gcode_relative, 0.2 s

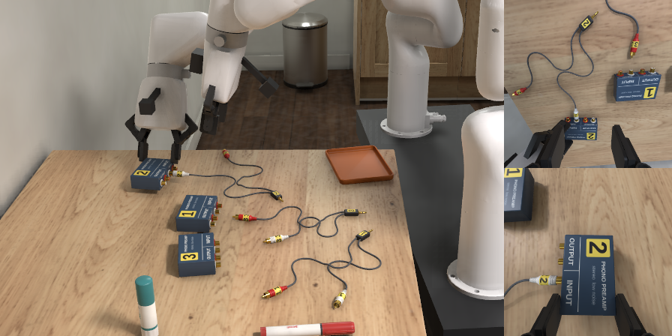R 634 -18 51, 12 47 -87, 97 -24 0, 59. L 513 82 165, 20 -5 -98, 26 97 0, 53. Camera 456 1450 718, -1 -90 -44, -100 3 -4

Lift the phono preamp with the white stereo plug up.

T1 G91 G1 X-0.1 Y0.6 Z15.3 A4.8 B-0.9 C0.1 S48.3
T2 G91 G1 X13.2 Y-12.3 Z-4.7 A0.0 B0.1 C-0.2 S29.7
